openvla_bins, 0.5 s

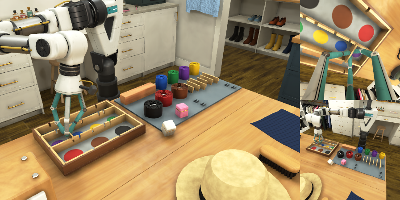R -274 105 834, -15 92 37, -73 15 -66, 9, tips 0 -4 197, 12 8 200, -12 8 200. Base. Camera 543, -1 -87 -49

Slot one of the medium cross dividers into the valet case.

128 134 131 128 128 128 13 128 124 131 131 139 130 126 137 131 128 128 128
